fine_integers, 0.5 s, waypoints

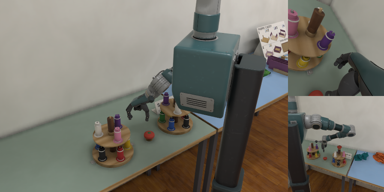R 374 -196 133, -1 0 -100, 99 15 -1, 69, tips 15 5 124, 24 89 125, 7 89 125, -10 40 66, -22 39 60. Base. Camera -110 793 885, 36 -79 -50, -91 -41 -1
37442,-19611,13288,-20406,-23839,99,6918,1476,476,12439,2400,8912,12507,660,8875,12502,-1026,4020,6576,-2174,3933,5986,0,0,0

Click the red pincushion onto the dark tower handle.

32583,-21540,7229,-19069,-24836,21,6924,1489,564,12439,2398,8918,12504,657,8929,12500,-1029,4013,6566,-2153,3934,5999,7,8,-1
